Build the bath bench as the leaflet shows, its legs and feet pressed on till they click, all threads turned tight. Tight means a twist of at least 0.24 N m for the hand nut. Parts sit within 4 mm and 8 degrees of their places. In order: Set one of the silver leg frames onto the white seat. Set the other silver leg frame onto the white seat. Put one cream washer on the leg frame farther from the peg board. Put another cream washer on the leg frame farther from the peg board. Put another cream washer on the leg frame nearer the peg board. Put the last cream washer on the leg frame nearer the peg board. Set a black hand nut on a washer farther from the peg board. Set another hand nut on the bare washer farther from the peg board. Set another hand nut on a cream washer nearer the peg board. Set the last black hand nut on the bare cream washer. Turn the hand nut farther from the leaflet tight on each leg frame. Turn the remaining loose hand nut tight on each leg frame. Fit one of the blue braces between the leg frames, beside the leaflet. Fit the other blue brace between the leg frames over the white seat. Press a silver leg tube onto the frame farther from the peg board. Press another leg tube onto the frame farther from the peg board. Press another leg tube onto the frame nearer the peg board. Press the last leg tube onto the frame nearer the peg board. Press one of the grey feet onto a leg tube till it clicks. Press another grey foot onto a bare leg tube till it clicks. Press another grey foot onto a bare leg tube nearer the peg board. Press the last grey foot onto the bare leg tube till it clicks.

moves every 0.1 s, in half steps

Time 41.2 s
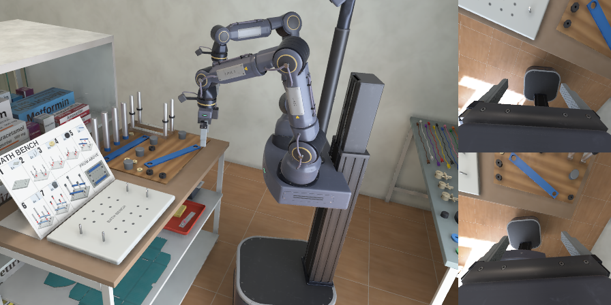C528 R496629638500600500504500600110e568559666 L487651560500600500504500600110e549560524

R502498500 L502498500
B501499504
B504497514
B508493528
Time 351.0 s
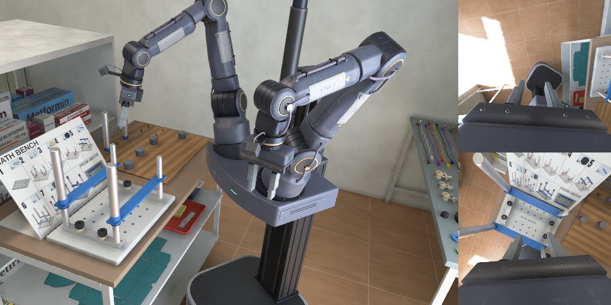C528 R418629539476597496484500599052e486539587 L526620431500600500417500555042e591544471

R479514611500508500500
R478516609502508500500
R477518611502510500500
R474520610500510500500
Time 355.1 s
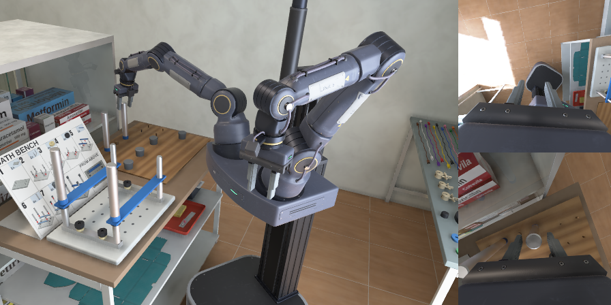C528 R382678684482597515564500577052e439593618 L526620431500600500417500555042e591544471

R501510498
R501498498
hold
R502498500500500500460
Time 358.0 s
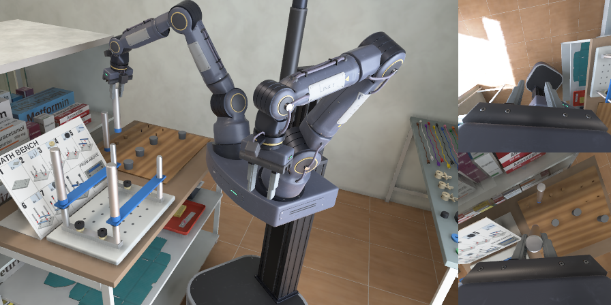C528 R392638616481597516564500577028e467546578 L526620431500600500417500555042e591544471

R516450401
R516452399
R517456397
R519460398
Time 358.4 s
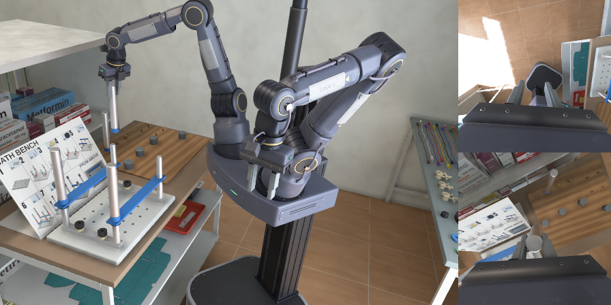C528 R395628595481597516564500577028e477542573 L526620431500600500417500555042e591544471

R521462398
R521466398e531494459
R520472402e526496456
R519482419e520498464
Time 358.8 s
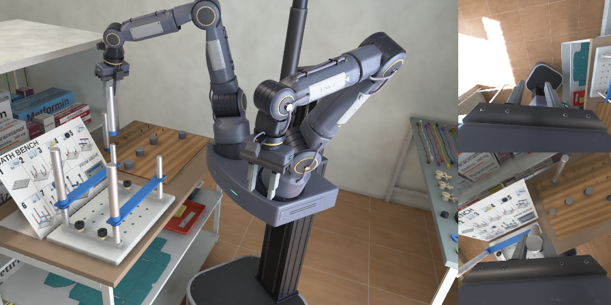C528 R399621574482597516564500577028e484540565 L526620431500600500417500555042e591544471

R515490436e514500474
R510506465e504502484
R505518486
R502520501
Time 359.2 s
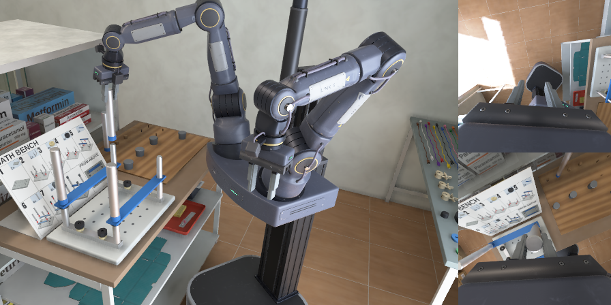C528 R400622565482597516564500577028e485540561 L526620431500600500417500555042e591544471

R501514504
hold
R502502501
hold
hold
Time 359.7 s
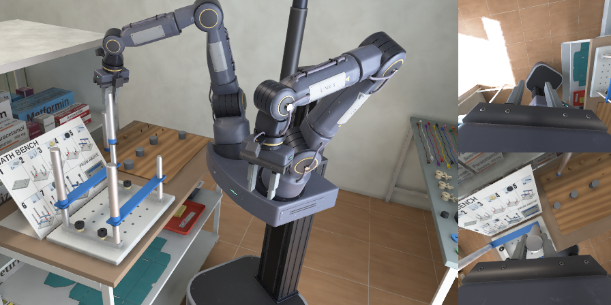C528 R400624565482597515564500577028e485541561 L526620431500600500417500555042e591544471

hold
hold
R501498504
R501498506
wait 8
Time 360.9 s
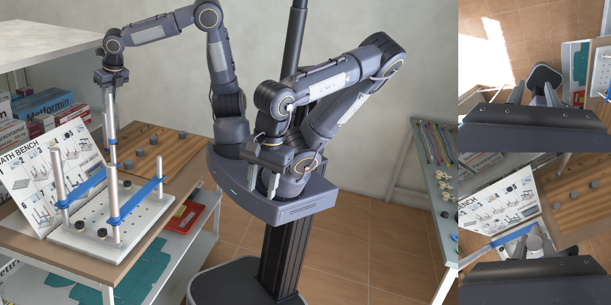C528 R400624565482597515564500577028e485540561 L526620431500600500417500555042e591544471

R502504501
R502510501
R502512501
R502510501
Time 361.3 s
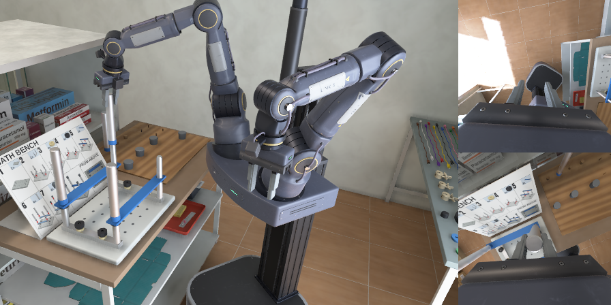C528 R400626565482597515564500577028e484541561 L526620431500600500417500555042e591544471

R502510501
R502514501
R502532501
R502550501
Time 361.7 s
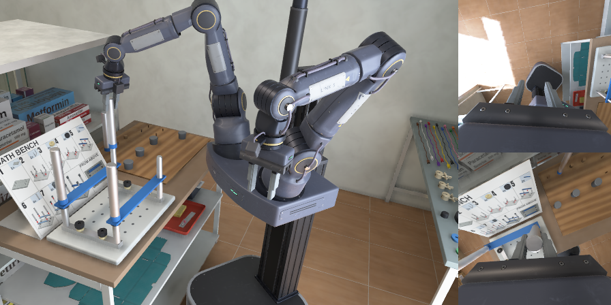C528 R401631565482597516564500577028e483541559 L526620431500600500417500555042e591544471

R502560501
R502560501
R502560501
R502558501
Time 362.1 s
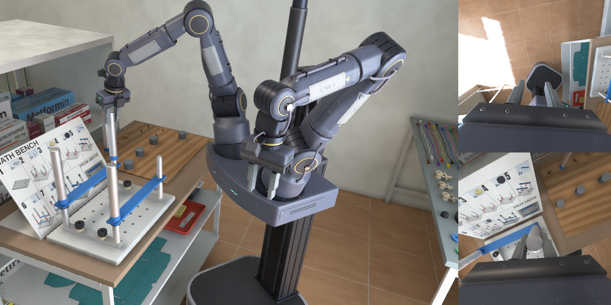C528 R401645565482597516564500577028e478544556 L526620431500600500417500555042e591544471

R502548501
R500536502
R502526501
R502528501
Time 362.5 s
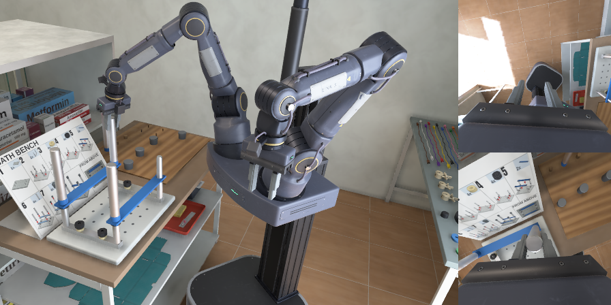C528 R401649565481597516564500577028e474546554 L527620431500600500417500555042e591544471

R502530501
R502528501
R502516501
R502502501
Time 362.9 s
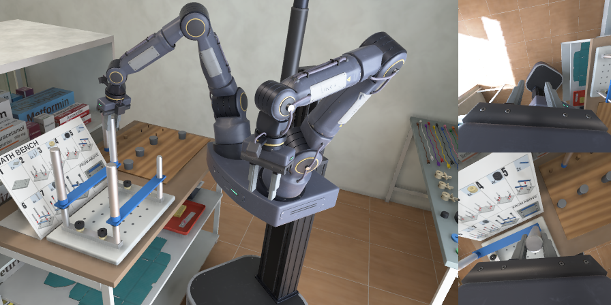C528 R400649565480597516564500577028e475546553 L526620431500600500417500555042e591544471

R502496501
R502492501
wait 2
R502490500
hold
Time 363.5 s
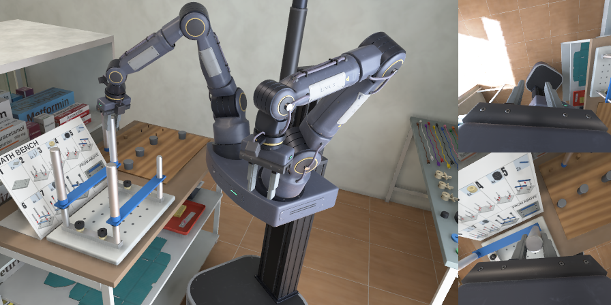C528 R400649565481597516564500577028e475546554 L526620431500600500417500555042e591544471

hold
hold
R502498501500500500500
hold
hold
hold
R502498501
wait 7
R502498501500500500524
hold
hold
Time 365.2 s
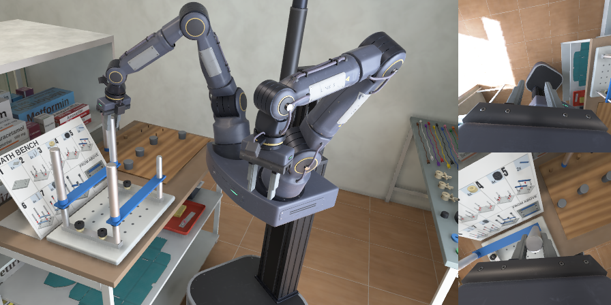C528 R400649565481597516564500577028e475546554 L526620431500600500417500555042e591544471

hold
hold
hold
R500496502
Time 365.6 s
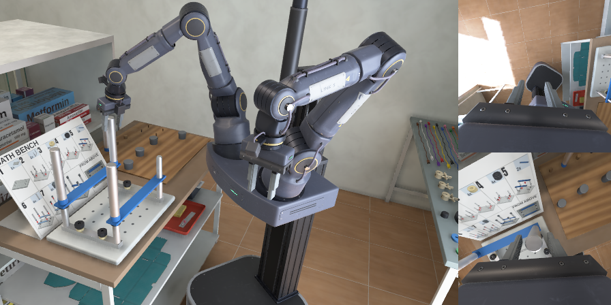C528 R400649565481597516564500577052e475546554 L526620431500600500417500555042e591544471

R502474501500502498500
R502446501
R502432500
R499436504
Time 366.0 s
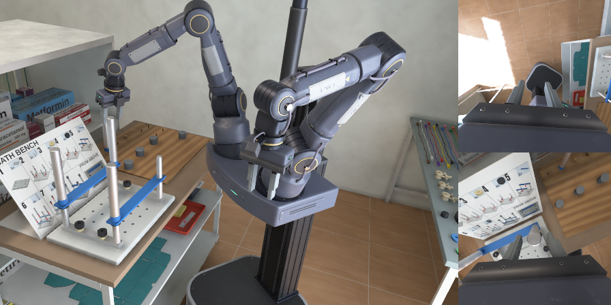C528 R401640565482597516564500577052e479543557 L526620431500600500417500555042e591544471

R478458526500502500500
R452478554500506500500
R435498578500508500500
R434508591500508500500
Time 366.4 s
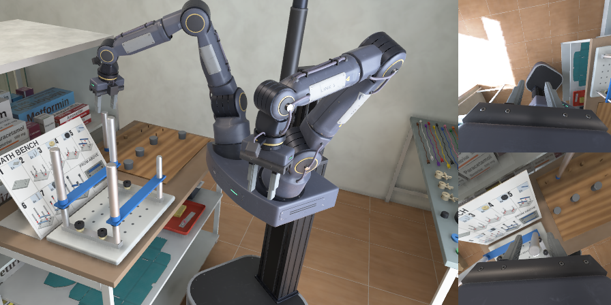C528 R394634572482597516566500575052e474545560 L526620431500600500417500555042e591544471

R441516600500510500500
R451522605498512500500
R459530605500512502500
R466534608500514502500
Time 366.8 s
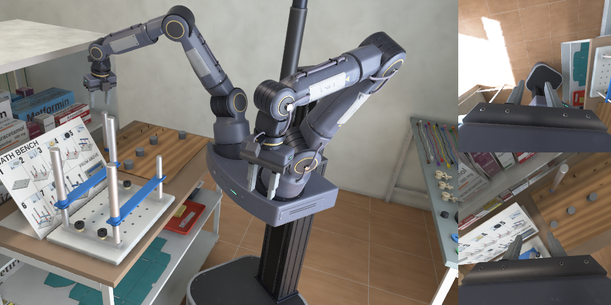C528 R381639595484597518573500569052e460552566 L526620431500600500417500555042e591544471

R474538608500514502500
R479540611500514500500
R484540609500514500500
R486542607500514502500
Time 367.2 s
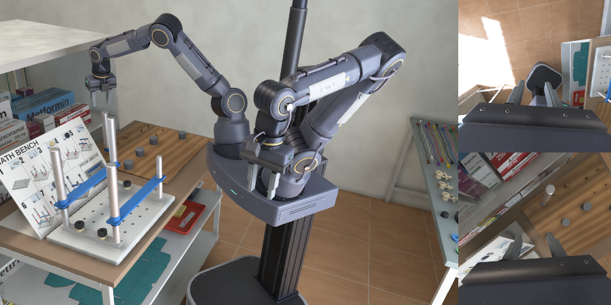C528 R376648617486597519579499561052e449560574 L526620431500600500417500555042e591544471

R486542607500514502500
R483538597500512502500e456556544
R482532583500508502500e461554541
R482526568500506500500
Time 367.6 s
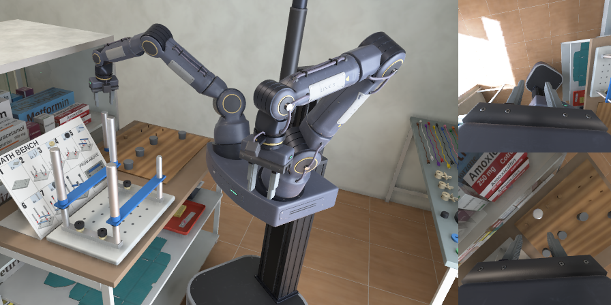C528 R373655636487597520584500554052e440571584 L526620431500600500417500555042e591544471

R485522553500506500500
R488520540
R488514528500504502500
R493510520500504502500
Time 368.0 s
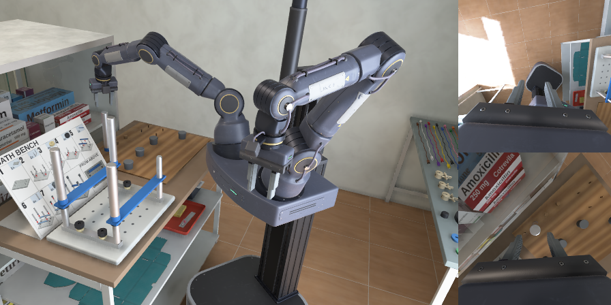C528 R369660647488597521586500551052e436579590 L526620431500600500417500555042e591544471

R497506511
hold
R502498501
hold
hold
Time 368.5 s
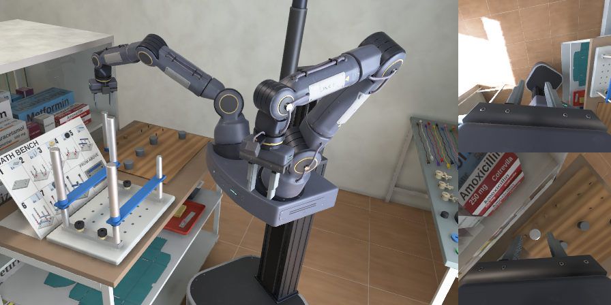C528 R368661649488597521586500550052e435580591 L526620431500600500417500555042e591544471

hold
R501498498
R501496498
hold
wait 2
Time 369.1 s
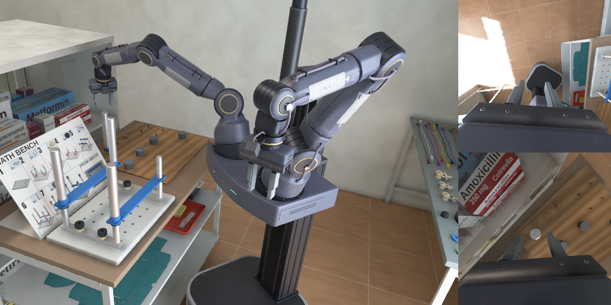C528 R368661648488597521586500550052e435580591 L526620431500600500417500555042e591544471

R504526499
R504552501
R504566501
R502558501
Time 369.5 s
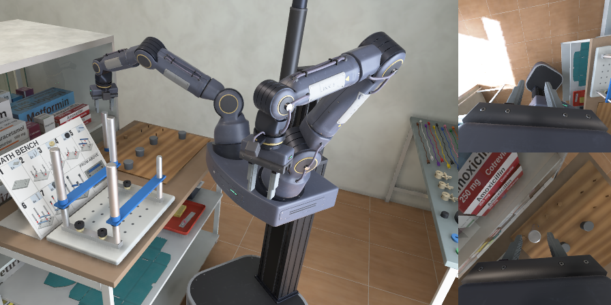C528 R368670648488597521586500550052e433584592 L526620431500600500417500555042e591544471

R502554500
R504550499
R502530500
hold
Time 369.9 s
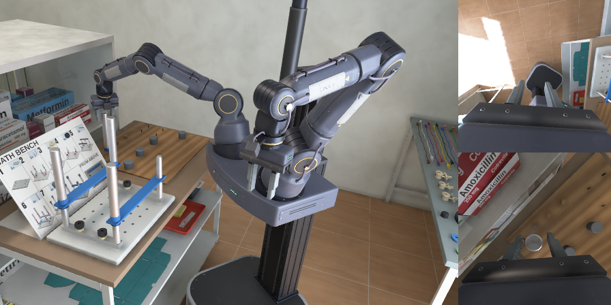C528 R369680648488597521586500550052e431589592 L526620431500600500417500555042e591544471

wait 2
R504498499500500500460
R502498500500500500460
R502498500500500500460
hold
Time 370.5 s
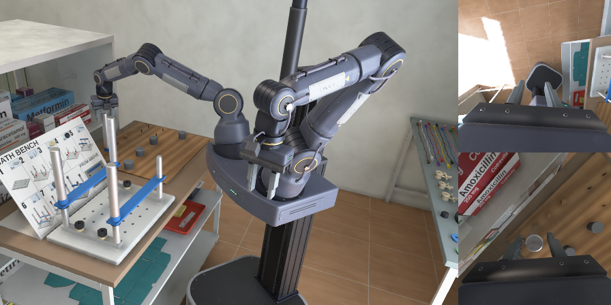C528 R368680648488597521586500550052e431589592 L526620431500600500417500555042e591544471

hold
R502498500500500500461
hold
hold
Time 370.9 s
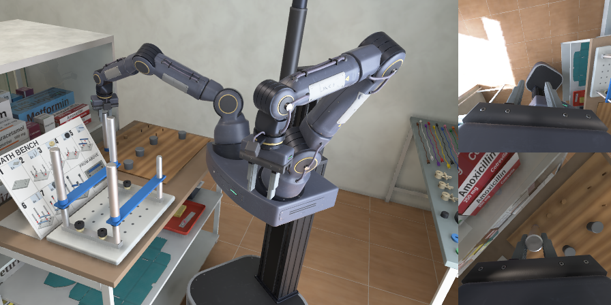C528 R368680648488597521586500550028e431589592 L526620431500600500417500555042e591544471

R502484501
R502460501
R515442486
R535442460
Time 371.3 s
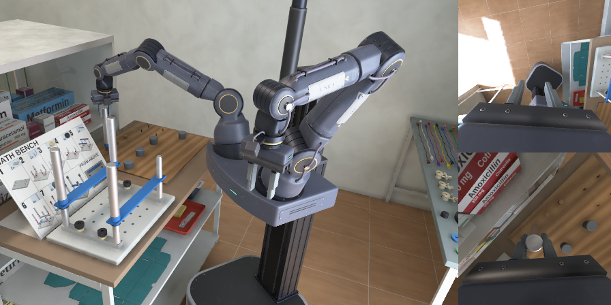C528 R370672646488597521586500550028e433585591 L526620431500600500417500555042e591544471

R554446437
R565448424500498500500e548412438
R570448418500496500500
R572448418500496498500
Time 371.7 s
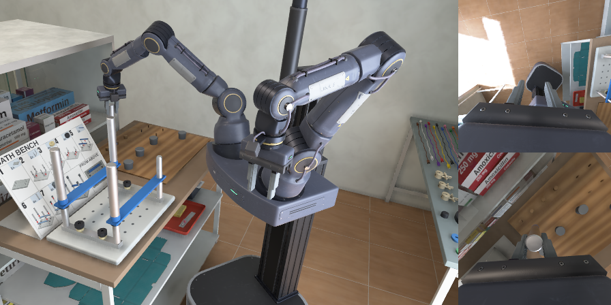C528 R383662631487597521585500552028e443567580 L526620431500600500417500555042e591544471

R572446418500494498500
R572446418500494500500
R568448419500492500500
R569446414500490498500
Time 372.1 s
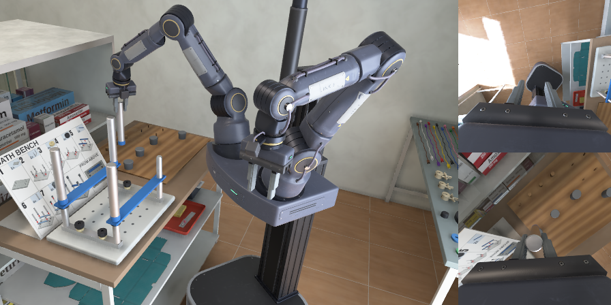C528 R397651614486597520583500556028e459551572 L526620431500600500417500555042e591544471

R567446415500490498500
R567446415500488500500e598454479
R566448417500486500500
R564450420500484498500
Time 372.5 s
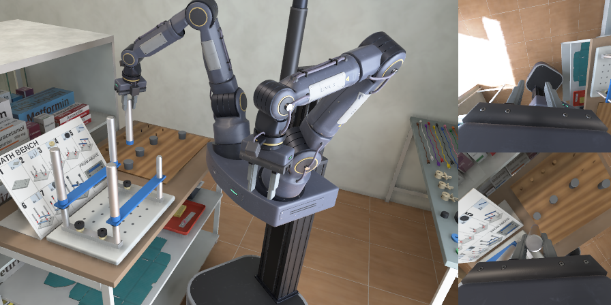C528 R411641596484597518577501564028e480541568 L526620431500600500417500555042e591544471

R564448418500480498500
R564450418502478500500
R565450415502476500500
R565452413500474500500
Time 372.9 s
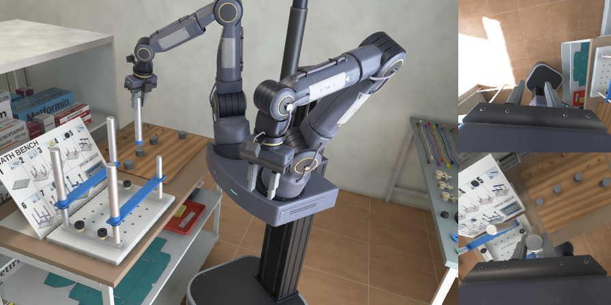C528 R424631579482597516565500576028e500536567 L526620431500600500417500555042e591544471

R567454413500470500500
R567456413500470500500
R568460412500470500500
R567464413500470500500
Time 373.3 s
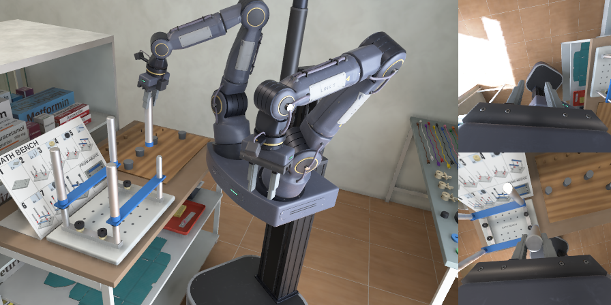C528 R438623560478597512548500588028e520537565 L526620431500600500417500555042e591544471

R562472420500472500500
R553480433500476500500
R536494456500484498500
R519508477
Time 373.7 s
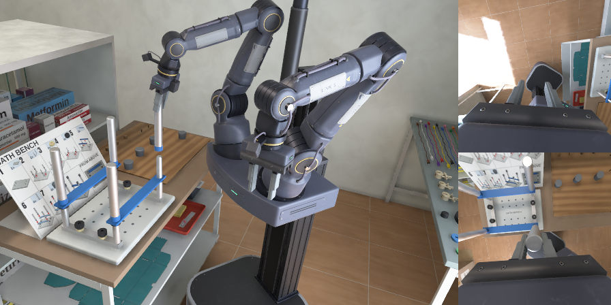C528 R448621548478597509534499594028e531540565 L526620431500600500417500555042e591544471

R505518495
R500518502
R500512502
hold
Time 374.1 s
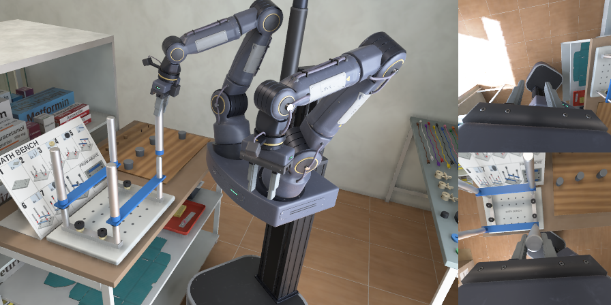C528 R448624548478597509534499594028e531539565 L526620431500600500417500555042e591544471

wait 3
R500500502
R499502504
hold
hold
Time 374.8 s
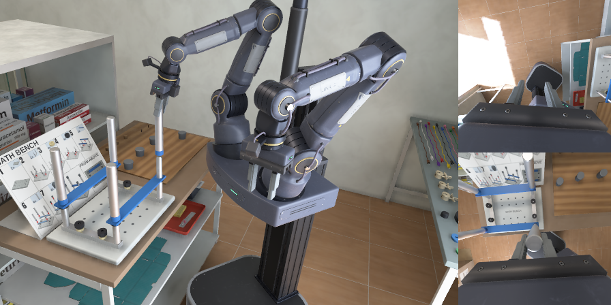C528 R447624548478597509534499594028e530539565 L526620431500600500417500555042e591544471

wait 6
R500500502
R500506502
R500510502
R500512500
R500510500
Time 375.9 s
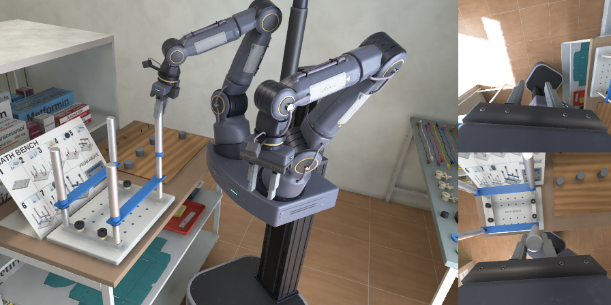C528 R447626548478597509534499594028e530539564 L526620431500600500417500555042e591544471

R500510502
R500510502
R500506502
hold
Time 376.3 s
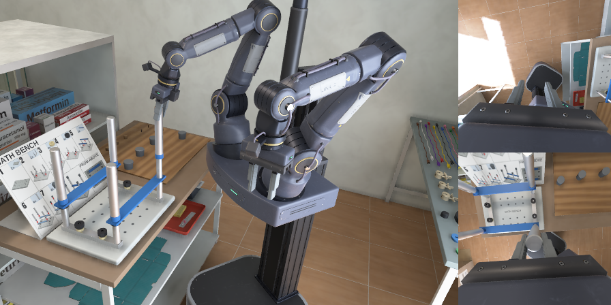C528 R447628548478597509534500594028e529539564 L526620431500600500417500555042e591544471

R500500502
hold
R500504502e498498507
R500524502e488496501
R500546502
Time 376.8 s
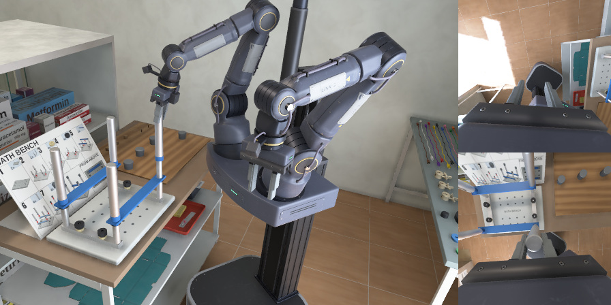C528 R447630548478597509534500594028e527539564 L526620431500600500417500555042e591544471

R500558502
R500562502
R500562502
R500558502
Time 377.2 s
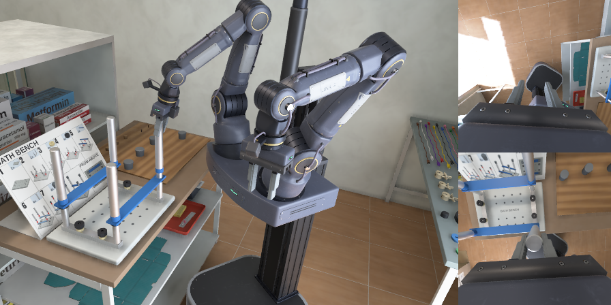C528 R447644548478597509534499594028e520538559 L526620431500600500417500555042e591544471

R500548502
R502534501
R502522501
R501524504
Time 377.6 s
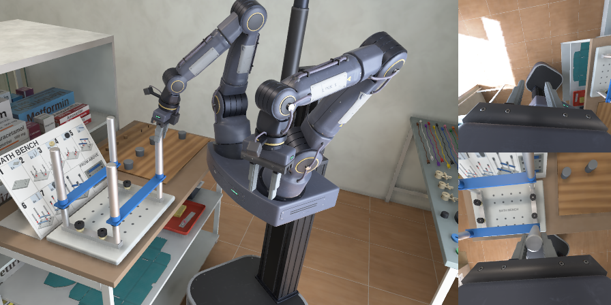C528 R447649548477597509534500594028e516538556 L527620431499600500417500555042e591544471

R499526504
R501524504500500498500
R501512504
R501502504
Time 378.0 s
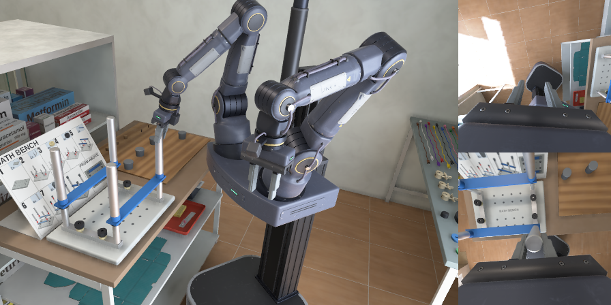C528 R447649548476597508534500594028e516539556 L526620431500600500417500555042e591544471

R501496504
R500492502
hold
hold
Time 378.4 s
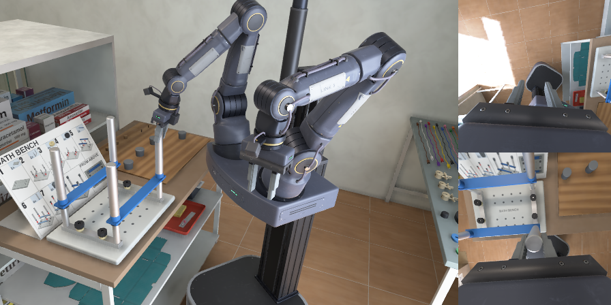C528 R447649548476597508534500594028e517539556 L526620431500600500417500555042e591544471

hold
R502492501
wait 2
R502498501500500500500
hold
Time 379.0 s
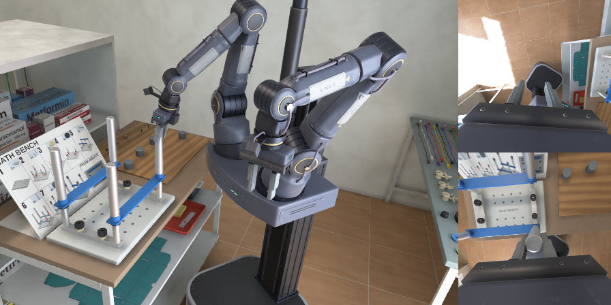C528 R447649548476597508534500594028e517539556 L526620431500600500417500555042e591544471

hold
R500496502
R500498502500500500500
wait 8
R500500502500500500534
hold
hold
hold
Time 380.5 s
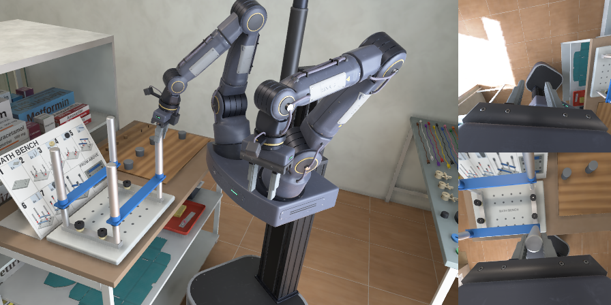C528 R447649548476597508534500594030e517539556 L526620431500600500417500555042e591544471

hold
hold
hold
hold
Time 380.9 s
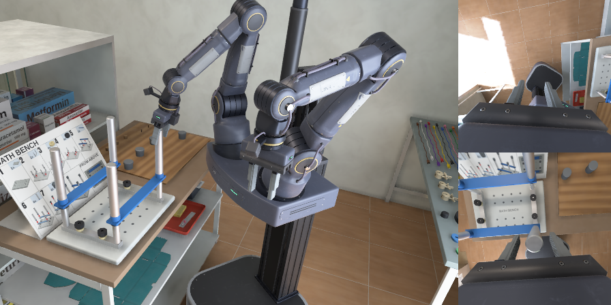C528 R447649548476597508534500594062e516539556 L526620431500600500417500555042e591544471

R500486502500500498500
R500458502
R502436501
R502434501
